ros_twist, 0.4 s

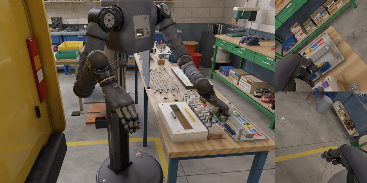R 428 -436 283, 0 0 -100, 100 0 0, 96, tips 15 -12 123, 21 106 124, 4 106 125, -13 107 122, -28 104 102. L 568 87 98, -1 0 -100, -66 -75 0, 39, tips 15 -10 125, 15 -83 126, 7 -44 74, -10 -40 66, -21 -39 59. Base. Camera 870 -843 664, -62 67 -41, 73 68 0

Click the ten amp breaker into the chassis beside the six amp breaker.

right_twist: {linear: {x: 0.000, y: 0.000, z: 0.000}, angular: {x: 0.00, y: 0.00, z: 0.00}}
right_gripper: {position: 0.096}
right_thumb: {thumb_x: 0.000, thumb_y: 0.000, thumb_z: 0.000}
right_index: {index_x: 0.000, index_y: 0.000, index_z: 0.000}
right_middle: {middle_x: 0.000, middle_y: 0.000, middle_z: 0.000}
right_ring: {ring_x: 0.000, ring_y: 0.000, ring_z: 0.000}
right_little: {little_x: 0.000, little_y: 0.000, little_z: 0.000}
left_twist: {linear: {x: 0.000, y: 0.001, z: -0.065}, angular: {x: 0.00, y: -0.02, z: 0.02}}
left_gripper: {position: 0.023}
left_thumb: {thumb_x: 0.000, thumb_y: -0.014, thumb_z: 0.000}
left_index: {index_x: 0.000, index_y: 0.016, index_z: 0.000}
left_middle: {middle_x: 0.000, middle_y: 0.000, middle_z: 0.000}
left_ring: {ring_x: 0.000, ring_y: 0.000, ring_z: 0.000}
left_little: {little_x: 0.000, little_y: 0.000, little_z: 0.000}
cmd_vel: {linear: {x: 0.000, y: 0.000}, angular: {z: 0.000}}
